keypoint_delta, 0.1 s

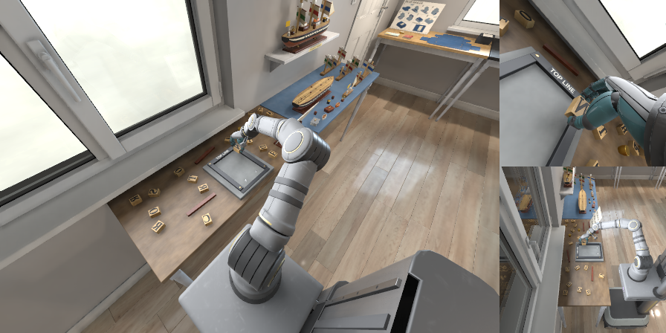R -58 624 646, -1 100 0, -74 0 67, 34, tips 13 16 105, 18 62 105, 4 62 105. Base. Head -48 50. Camera 699, 0 76 65, 100 0 0

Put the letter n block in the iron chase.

R500506500489500508511501489t501510498i500495499m500496499 B500500500 E500500
